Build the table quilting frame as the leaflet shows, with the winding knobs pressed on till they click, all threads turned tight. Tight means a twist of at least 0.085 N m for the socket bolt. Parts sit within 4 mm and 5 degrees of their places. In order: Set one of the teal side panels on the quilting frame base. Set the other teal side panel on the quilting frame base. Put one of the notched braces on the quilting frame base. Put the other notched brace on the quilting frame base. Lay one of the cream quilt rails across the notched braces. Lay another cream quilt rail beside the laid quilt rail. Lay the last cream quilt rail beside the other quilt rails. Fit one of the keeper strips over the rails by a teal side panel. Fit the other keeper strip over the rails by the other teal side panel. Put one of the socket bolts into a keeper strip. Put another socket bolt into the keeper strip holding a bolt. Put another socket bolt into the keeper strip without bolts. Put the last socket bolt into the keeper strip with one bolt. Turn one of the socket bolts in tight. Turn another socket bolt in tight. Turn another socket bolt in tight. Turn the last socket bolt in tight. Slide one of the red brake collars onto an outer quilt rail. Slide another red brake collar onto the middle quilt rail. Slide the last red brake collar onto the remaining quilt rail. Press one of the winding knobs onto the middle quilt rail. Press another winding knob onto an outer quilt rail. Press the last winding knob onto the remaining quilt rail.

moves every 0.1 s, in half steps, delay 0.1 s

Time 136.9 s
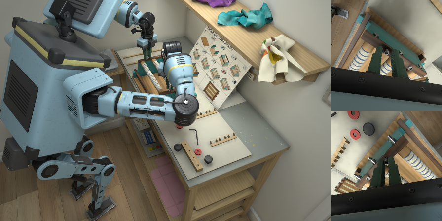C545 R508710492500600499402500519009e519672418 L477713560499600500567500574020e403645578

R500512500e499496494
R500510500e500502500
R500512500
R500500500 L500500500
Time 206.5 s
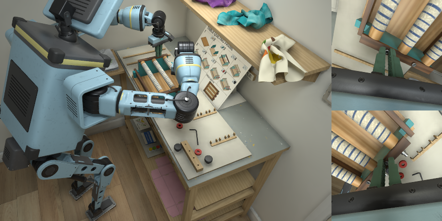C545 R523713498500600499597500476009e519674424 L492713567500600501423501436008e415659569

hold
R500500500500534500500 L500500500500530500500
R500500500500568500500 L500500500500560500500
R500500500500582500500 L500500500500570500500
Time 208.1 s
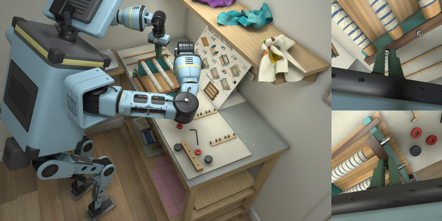C545 R523713498500600499500499400009e519675424 L492713567500600501410500544008e415660569

R500500500500528500500 L500500502500522502500
R500500500500526500500 L500500500500522500500
R500500500500530500500 L498500500500526500500
R500500500500550500500 L498500500500544500500
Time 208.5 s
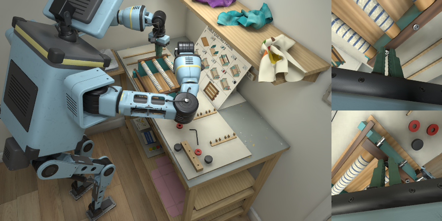C545 R523713498500600499479499402009e519675424 L492713567500600501420500559008e415660569

R500500500500570500500 L498500501500562500500
R500500500500580500500 L500500502502570500500
R500500500500576500500e501494504 L500500502502566500500
R500500500498546500500 L500500502500540502500
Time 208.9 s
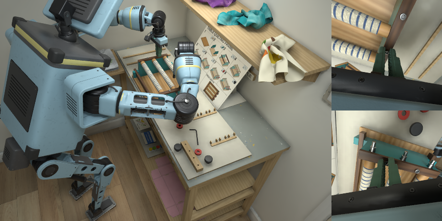C545 R523713498500600499431499428009e519675424 L492713567501600501456500590009e415661569

R500500500500518500500 L500500502500514502500
hold
R500500502500500500500
hold
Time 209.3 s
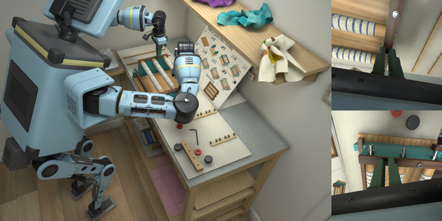C545 R523713498500600499425499434009e519675424 L492713567500600500462500592008e415661569

R500500502500500500535 L500500500502500500511
hold
R500500500
hold
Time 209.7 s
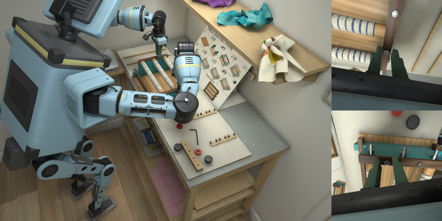C545 R523713499500600499425499434038e519675424 L492713568500600501462499592019e415661568

hold
hold
R500498500500498500500 L500498502
R501484494500496500500 L497486503500498500500
R504472482500490500500 L492476506500492500500
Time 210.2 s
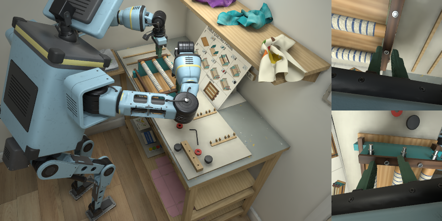C545 R523713498500600499426499433044e519674424 L492713568499600501462499592019e415660569

R509472455500472500500 L481476518500476500500
R514484433500456500500 L470484532500460500500
R516502430500452500500 L460490546500446500500
R515524438500458500500 L453494553500436500500
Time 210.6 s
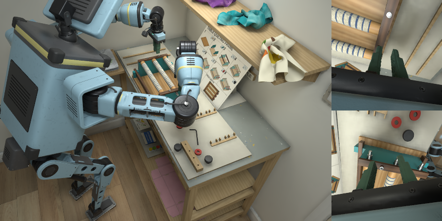C545 R526708488500600499444499417044e518673412 L487709573499600501442499582019e409658575

R511552451500468500500 L450498556498432500500
R506576464500476500500 L448500556498430500500
R505590470500480502500 L448500556500430500500e452492540
R506590473500484500500 L448500556500430500500e452490536
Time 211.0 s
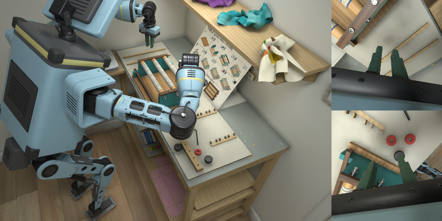C545 R528721478500600500465500406044e515677402 L476708585500600501409499542019e398657585

R505572481500488500500 L450500556500432500500
R502550490 L450500556500432500500
R500526498 L450500554500434500500
R500508500 L454500549500438502500
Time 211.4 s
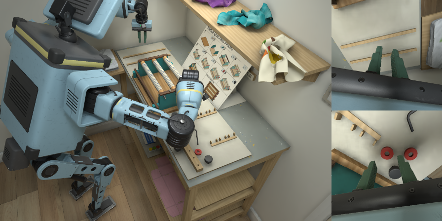C545 R529735474499600499472499404044e514680399 L465708597499600501400499491019e387657592

L464500539500452502500
L477500527500468500500
L489500514500484500500
L497500503500494500500
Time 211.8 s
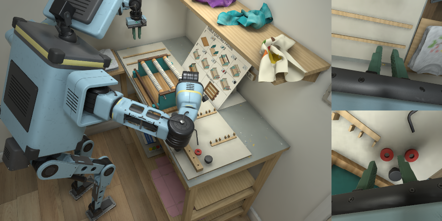C545 R529735474499600499471499404044e514680399 L458708605499600500408499460019e382657594

hold
hold
R500520500
R500538500
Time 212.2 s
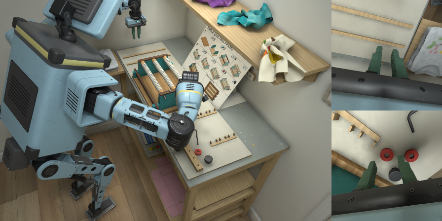C545 R529736474500600499471499404044e514680399 L458708605499600500409499459019e382657594

R500544498
R500536498
R500520500
R500506500
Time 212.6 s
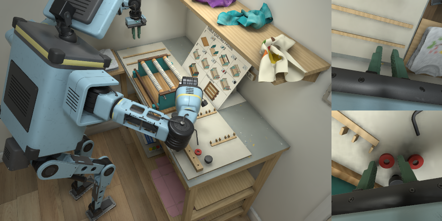C545 R529744474499600499471499404044e513683399 L458708605499600500409499459019e382657594

hold
R500500500
R500500500500498498460
R500500500500498500460
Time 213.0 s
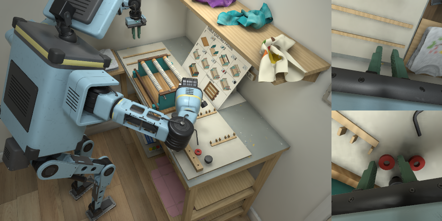C545 R529744474500600499472500404037e513683399 L458708605499600500409499459019e382657594

R500500500500500500463
hold
R500496500
R500474500e502484500
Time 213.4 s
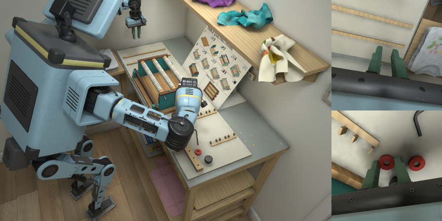C545 R529744474500600499472499404031e513683399 L458708605499600500409499459019e382657594

R500450500
R501446502506492501500
R503458505513480505500
R504470511521468507500 L500500500
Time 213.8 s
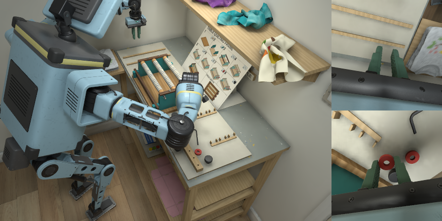C545 R529734475498600504479504402031e513679397 L458708605499600500409499459019e382656594

R503482513527460508500
R503488513532456505500
R505490512535456500500
R505490514537454499500
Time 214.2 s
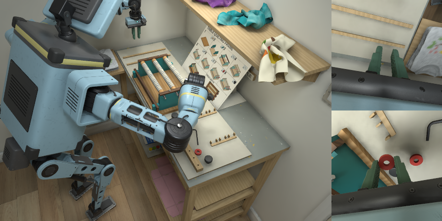C545 R530731477490596525510526404031e511677391 L458708605499600500409499459019e382656594

R507490516542450497500
R507490516547448493500
R507488516550448487500
R508486516554450480500
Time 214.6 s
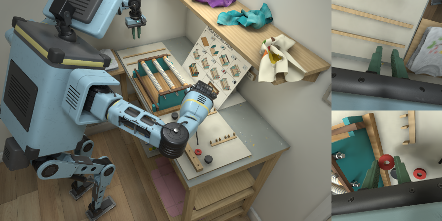C545 R531728481480584551546554429031e507677385 L458708605499600500409499459019e382656594

R509486514555454476500
R507486514555456476500
R507484514555456476500e495524497
R509484514556460472500e494538501
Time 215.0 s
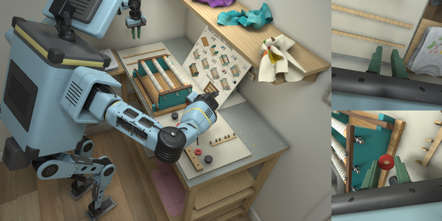C545 R533725484472562573573563475031e505679382 L458708605499600500409499459019e382657594

R507486514559464469500
R509484514562472465500
R511484515563478461500
R511484513556484462500
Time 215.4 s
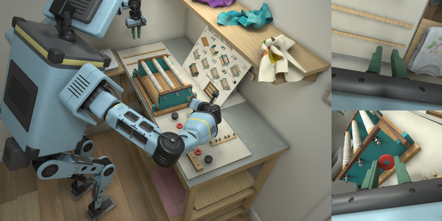C545 R535721487466533588588543518031e504687383 L458708605499600500409499459019e382656594

R508486508549488468500
R504488507541490473500
R503492507536492478500
R503492507531492481500
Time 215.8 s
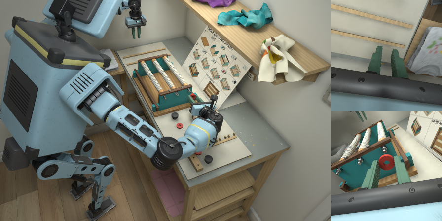C545 R537719489464510593593515535031e502696386 L458708605499600500409499459019e382656594

R501494506529492482500
R496494518520494486500
R491496531
R492496525
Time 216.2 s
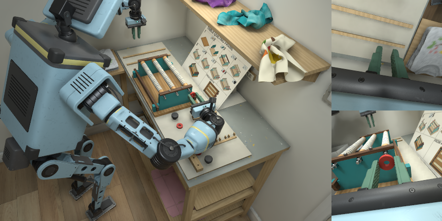C545 R536717493460500592592500540031e502703391 L458708605499600500409499459019e382656594

R495500511
hold
hold
hold
R498500501502498500500
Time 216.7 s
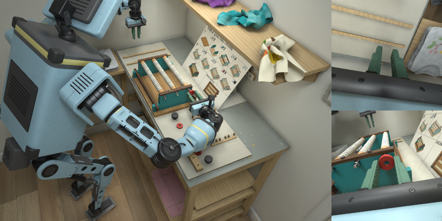C545 R535717494460500592592500540031e502703391 L458708605499600500409499459019e382656594

R493500503
R492500506
R496498507
R496500509
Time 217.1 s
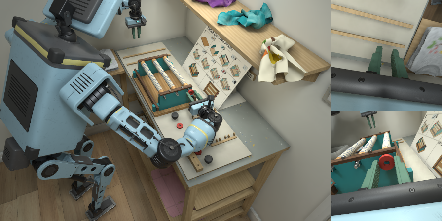C545 R534717495459500591591500541031e502704392 L458708605499600500409499459019e382656594

R496500509
R496500509
R496500509
R496500509
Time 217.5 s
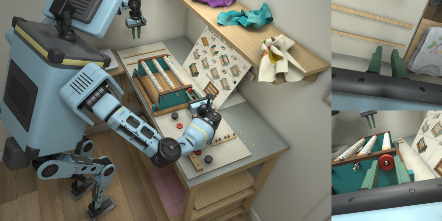C545 R533717497459500591591500541031e502704393 L458708605499600500409499459019e382656594

R496500507
R496500507
R496500509
hold
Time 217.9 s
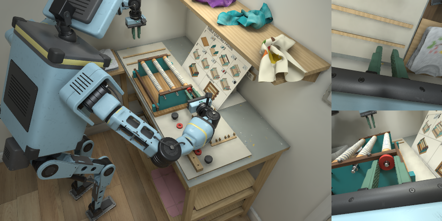C545 R532717499459500591591500541031e503705394 L458708605499600500409499459019e382656594

hold
hold
hold
R500500502500500500514
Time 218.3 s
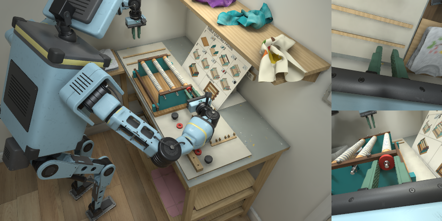C545 R532717499459500591591500541031e503705394 L458708605499600500409499459019e382656594

hold
hold
hold
R504500491e503490495
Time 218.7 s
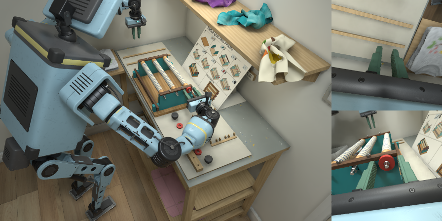C545 R532717500459500591591500541045e503705394 L458708605499600500409499459019e382656594

R514500468
R521504445491502502500
R517514428469506511500
R512520423449508517500
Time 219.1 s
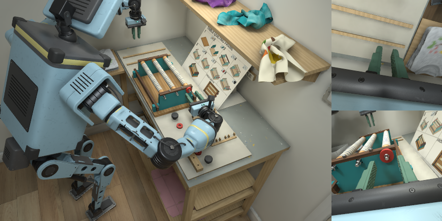C545 R536719489461508592592508538045e502698386 L458708605499600500409499459019e382656594

R507524419436510520500
R505526419429514520500
R503526417429520520500
R504526415432524519500
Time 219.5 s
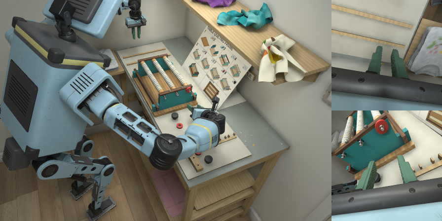C545 R537724471467547582592537516045e501677376 L458708605499600500409499459019e382656594

R506524413433530515500
R508524414434534511500
R506524413434536511500
R506522413437538508500
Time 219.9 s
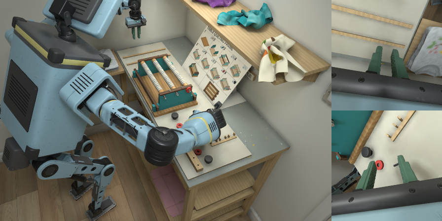C545 R538729452478580556586543473045e497663371 L458708605499600500409499459019e382656594

R508520412438544500500
R508518414442548495500
R506518415445548491500
R506514423451542490500e495466505
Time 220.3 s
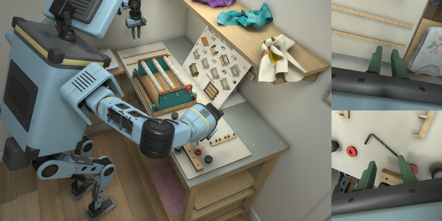C545 R540734433494598520569518430045e494650370 L458708605499600500409499459019e382656594

R506510440463534493500
R503508460475522494500
R500502482488510497500
R499500496
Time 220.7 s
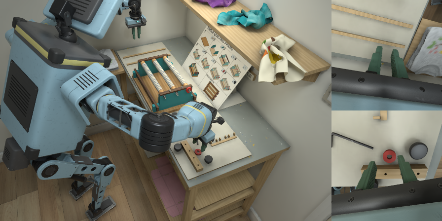C545 R541735423500600501556500417045e494647371 L458708605499600500409499459019e382657594

hold
hold
hold
R501520496498500500500
R499538494498502501500
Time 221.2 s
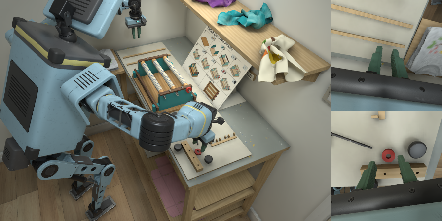C545 R541737423500600500556500417045e495648371 L458708605499600500409499459019e382657594

R499542496
R500536498
R500520500
R500506500
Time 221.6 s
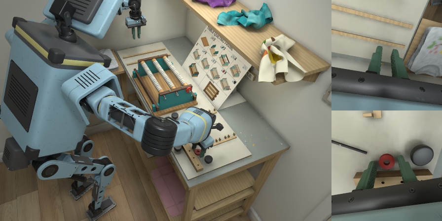C545 R541744422499600499555500417045e496653371 L458708605499600500409499459019e382657594

hold
hold
R500500500500500500460
R500500500500500500460
R500500500500500500461
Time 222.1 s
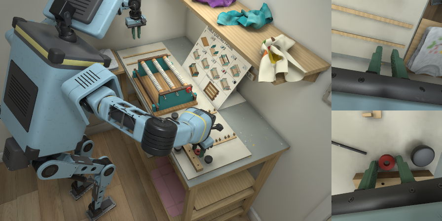C545 R541744422499600500555500417031e496653371 L458708605499600500409499459019e382657594

hold
R500496500
R500476502
R498456508502498500500
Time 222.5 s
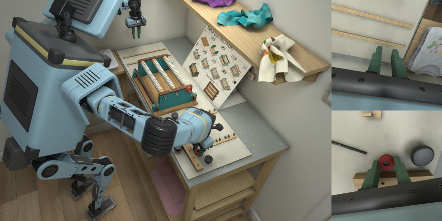C545 R541742422499600500555500417030e496652371 L458708605499600500409499459019e382657594

R493456523515486506500
R486468540529472509500
R482476557541464510500
R477478571551458510500
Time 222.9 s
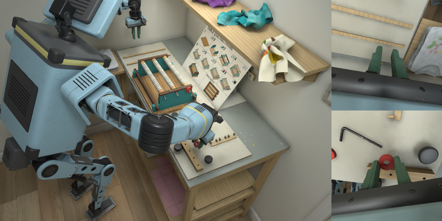C545 R538734431493598518569518430030e493649370 L458708605499600500409499459019e382657594

R476480577556454507500
R476480575559456504500
R476480575560460498500
R478478575561464492500
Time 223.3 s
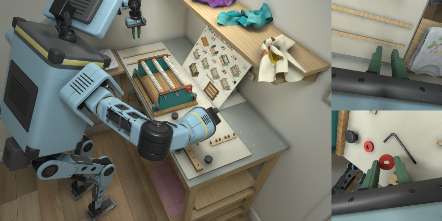C545 R532730447478582553585543470030e494656368 L458708605499600500409499459019e382657594

R477478573562466490500
R477478573564466488500
R477476571565470486500
R477474571566474483500
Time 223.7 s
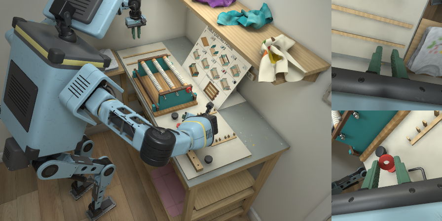C545 R527725463467551579591539512030e496665370 L458708605499600500409499459019e382657594

R480474569568482481500
R478474569569486479500
R479474565567488479500
R480476559560490481500
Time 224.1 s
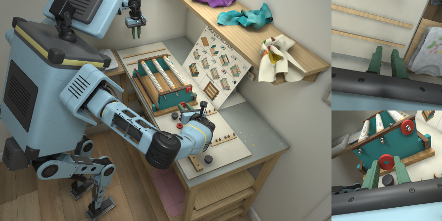C545 R523719478461512591592512537030e501676375 L458708605499600500409499459019e382657594

R482484551536494488500
R482494541
R488498524502500499500
hold
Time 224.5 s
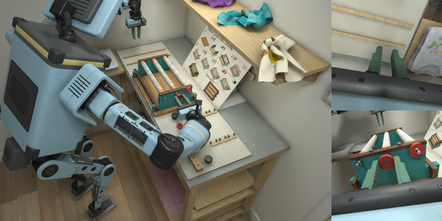C545 R519717487459499591591500541030e503684379 L458708605499600500409499459019e382657594

hold
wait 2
R500500502
R499500506
R496500509
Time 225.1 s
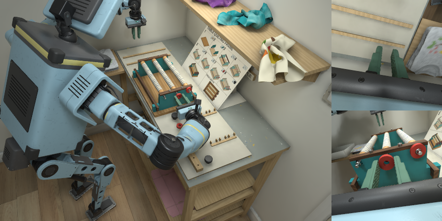C545 R519717488459500591591500541030e503684380 L458708605499600500409499459019e382657594

R496500509
R496500509
R496500509
R496500507
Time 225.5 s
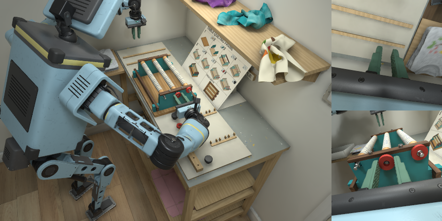C545 R518717490459499591591500541030e503685380 L458708605499600500409499459019e382657594

R496500507
R496500509
R496500509
R496500509
